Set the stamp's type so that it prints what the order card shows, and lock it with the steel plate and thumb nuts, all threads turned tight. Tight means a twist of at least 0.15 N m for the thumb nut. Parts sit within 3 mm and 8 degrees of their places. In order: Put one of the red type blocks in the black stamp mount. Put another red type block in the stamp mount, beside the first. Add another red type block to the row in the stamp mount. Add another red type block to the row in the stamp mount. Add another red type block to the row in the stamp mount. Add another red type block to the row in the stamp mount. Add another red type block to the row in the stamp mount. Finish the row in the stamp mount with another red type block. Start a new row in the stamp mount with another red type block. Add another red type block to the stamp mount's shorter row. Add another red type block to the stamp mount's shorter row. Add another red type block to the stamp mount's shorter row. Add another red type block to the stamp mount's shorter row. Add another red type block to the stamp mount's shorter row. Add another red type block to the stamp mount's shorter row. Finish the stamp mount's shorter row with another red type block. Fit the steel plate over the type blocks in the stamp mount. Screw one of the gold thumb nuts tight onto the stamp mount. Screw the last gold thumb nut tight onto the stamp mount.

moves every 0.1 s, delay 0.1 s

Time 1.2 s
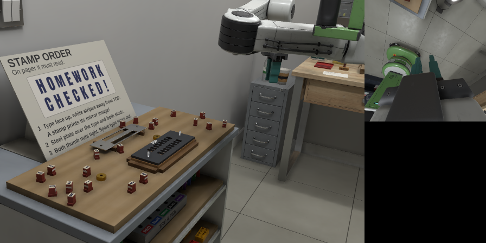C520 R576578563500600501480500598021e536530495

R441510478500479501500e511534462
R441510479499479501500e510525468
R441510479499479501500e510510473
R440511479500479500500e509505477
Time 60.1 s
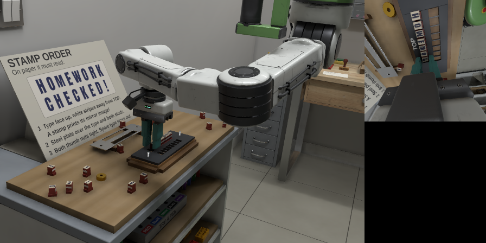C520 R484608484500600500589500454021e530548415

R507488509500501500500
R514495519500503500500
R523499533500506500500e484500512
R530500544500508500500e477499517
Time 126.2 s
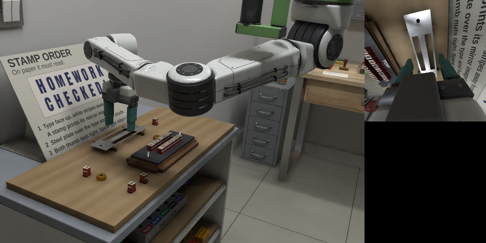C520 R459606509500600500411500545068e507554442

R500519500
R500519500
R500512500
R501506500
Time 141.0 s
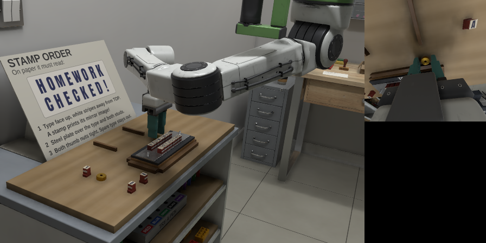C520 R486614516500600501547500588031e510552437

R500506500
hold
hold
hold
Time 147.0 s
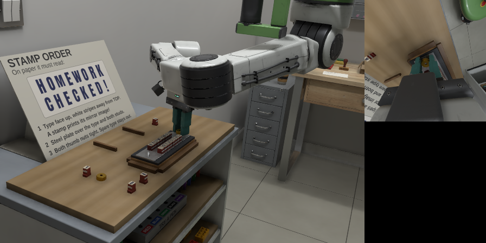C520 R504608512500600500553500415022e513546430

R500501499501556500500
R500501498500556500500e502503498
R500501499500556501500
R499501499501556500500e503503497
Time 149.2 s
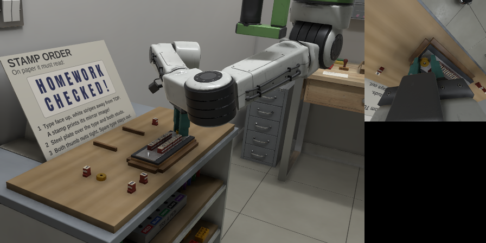C520 R504608511500600501558500419029e517556429

R500499500500441500500e503514503
R500500500499441500500
R499500500499441500500
R500500501500441500500
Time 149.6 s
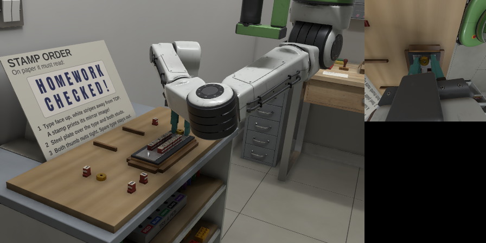C520 R504608511500600500600500492029e518564431

R500500501500442500500
R500500500500443500500e504514504
R499500500500444500500e500501501
R500500500500444500500e500500500
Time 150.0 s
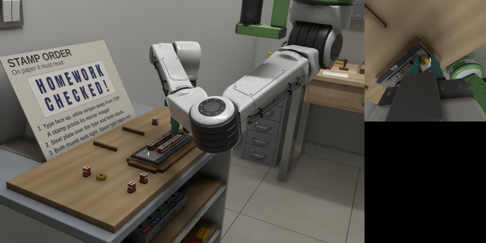C520 R504608511500600500572500570029e520569432

R500500500500444499500e499497500
R500499500500444499500
R500499500500444500500e500500500
R500500501500444500500e500500500
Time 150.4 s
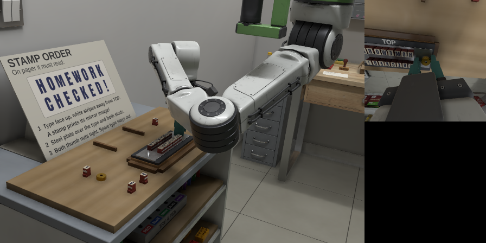C520 R504608511500600500508500600029e520570433

R500500500500444500500e499496499
R500500501500444500500e499500501
R500499500500444500500e499498499
R500500500500443500500e500500500
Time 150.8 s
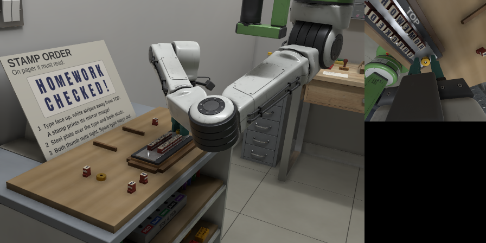C520 R503608511500600500425500566029e520569433

R500500500500442500483
R500500500500458500500
R500500500500482500500e502505501
R500499500500496500500
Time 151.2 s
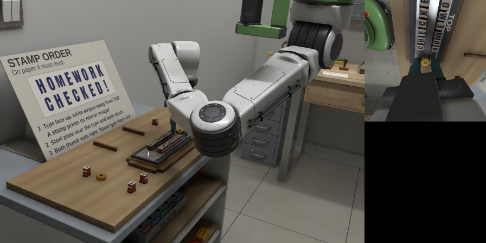C520 R503608511500600500401500513025e521572434

hold
hold
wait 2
R500499500500524500500
R500500500500549500500e495483494
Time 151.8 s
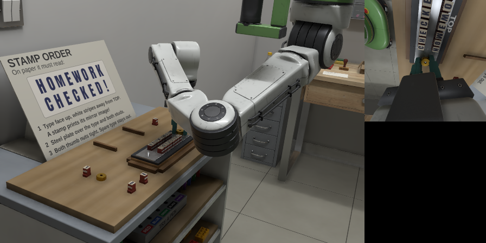C520 R503608511500600500403500525022e520571433

R500500500500558500500
R500500500500559500500e494479494
R500500500500559500500
R500500500500559500500e495481495
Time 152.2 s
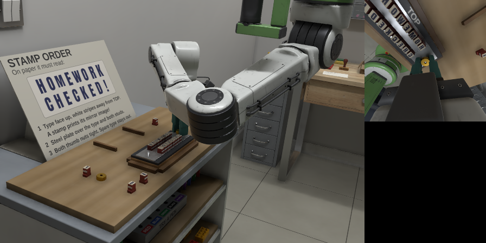C520 R503609511500600500456500590022e518562431

R500500500500559500500
R500500500500559500500e495481497
R500500500501559500500
R500500500501559500500
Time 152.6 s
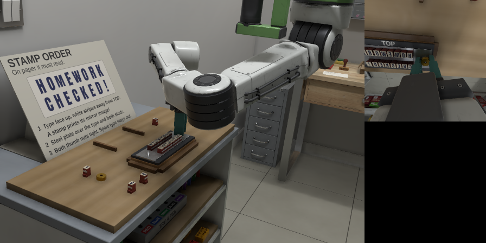C520 R503609511500600500541500591022e516555430

R500500500500559500500e496483499
R500500501500559500500
R500500501500559500500
R500500500500559500500
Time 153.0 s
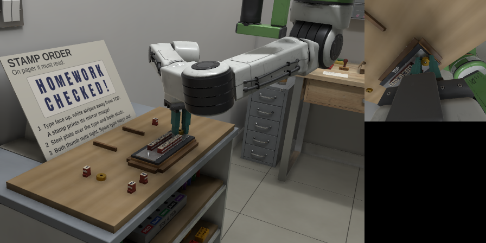C520 R503609511500600500596500528022e514548429

R500500500501558500500
R500500500500557500500e499496500
R500500500500556500500e500501500
R500500501500556500500e500503500
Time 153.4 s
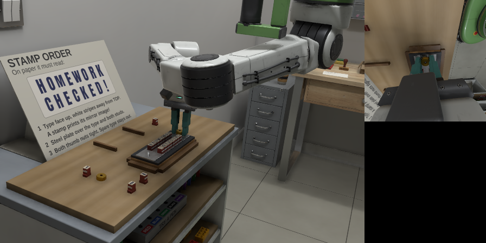C520 R503609511500600500585500447022e514546429

R500500501500556500500
R500500500501556500500e501500500
R500500500501556500500
R500500500500556500500e501504499
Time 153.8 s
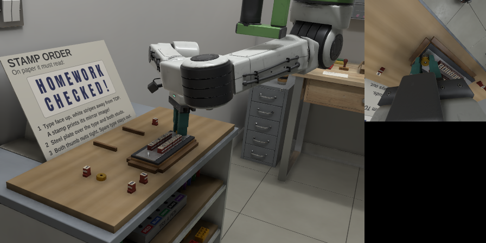C520 R503609511500600500518500402022e514546429

R500500500500556500500
R500500500501556500500e502502498
R500500500501544500500
R500500500500522500500
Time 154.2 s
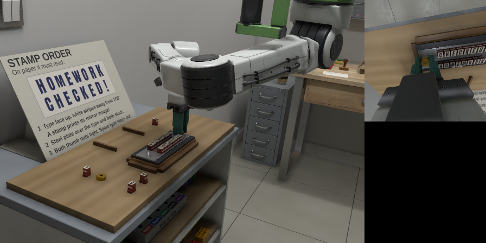C520 R503609511500600500450500413022e514546429

hold
hold
R500500500500500500510
R500500500500500500507
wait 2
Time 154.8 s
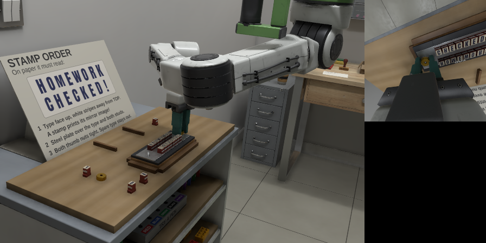C520 R503609511500600500441500419022e514546429

hold
hold
R500499500500496500500
R500499500500476500500
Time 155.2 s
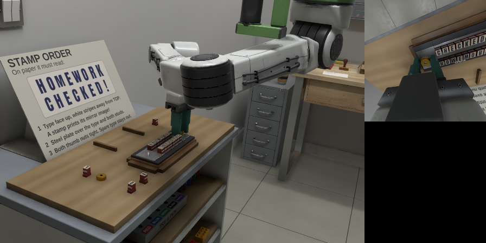C520 R503609511500600500442500418029e514546429

R500500500500454500500
R500500500500443500500
R501499500500441500500
R501499500500441500500
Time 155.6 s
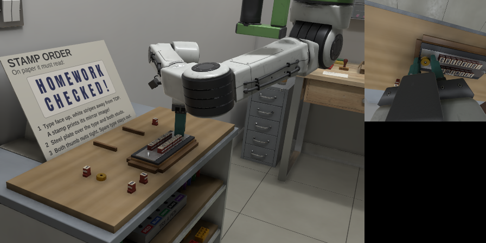C520 R503609511500600500504500400029e515550429

R500500500500441500500
R500500500500441500500
R500499500500441500500e503514503
R500500500500441500500
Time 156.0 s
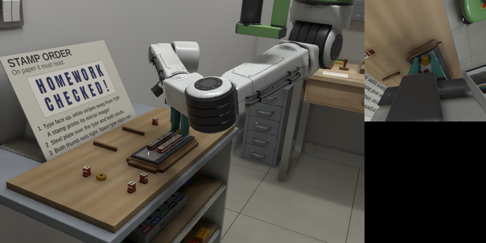C520 R503608511500600501585500447029e517559430

R500500500500441500500
R501500500500441499500
R500499500499442499500
R500500500499443500500
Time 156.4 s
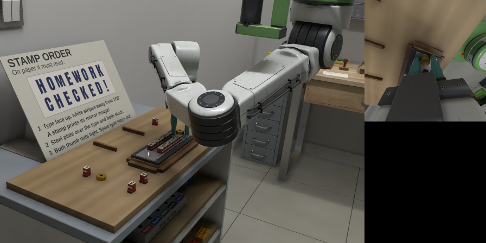C520 R503608511500600500595500531029e519568432

R500500501500443500500e501504502
R500500500500444500500e500499500
R500499499500444500500e499496499
R501500500500444500500e500501500
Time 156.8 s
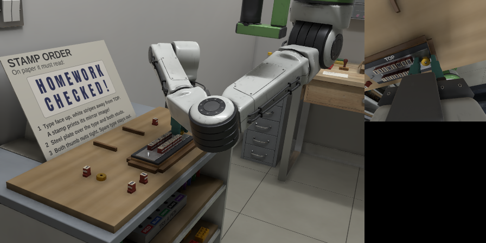C520 R503609511500600500541500591029e520569432

R500500500500444500500e499498500
R500500501500444499500e500500500
R500499500500444499500e502506501
R501500500500444500500e501501500
